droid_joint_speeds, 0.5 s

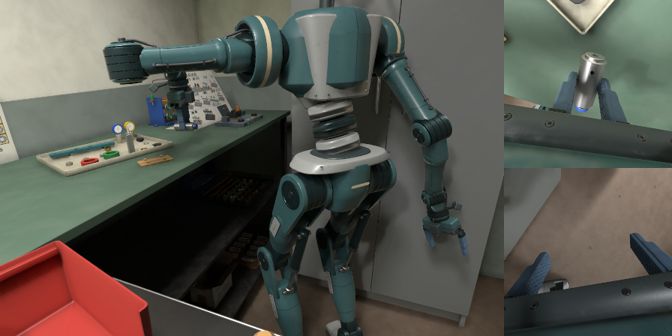R joints -41 7 26 55 10 -30 57, -155 -444 494, -27 -21 -94, -96 -5 29, 110. L joints 106 96 -107 130 88 -86 90, 310 378 985, 6 -4 -100, 83 -56 7, 30. Torso joints 426. Base. Camera -726 567 1181, 87 -36 -34, -40 -91 -5

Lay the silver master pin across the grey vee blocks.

[0.00, 0.00, 0.00, 0.00, 0.00, 0.00, 0.00, 0.00, -0.08, -0.65, 0.04, -0.28, 0.13, 0.11, -0.34, 0.82, 0.000, 0.000, 0.000, 0.000]
